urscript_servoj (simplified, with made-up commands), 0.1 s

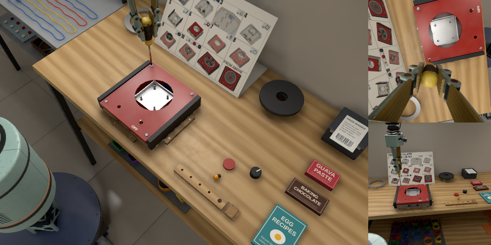R joints 65 18 114 0 47 -85, 297 -562 223, 0 0 -100, -35 94 0, 30. Torso joints 75. Base. Camera -534 -585 947, 54 -6 -84, -12 -99 0
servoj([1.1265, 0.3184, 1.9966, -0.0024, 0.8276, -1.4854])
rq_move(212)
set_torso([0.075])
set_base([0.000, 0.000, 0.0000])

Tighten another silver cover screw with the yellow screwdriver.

servoj([1.1263, 0.3183, 1.9968, -0.0029, 0.8270, -1.8156])
rq_move(226)
set_base([0.000, 0.000, -0.0002])
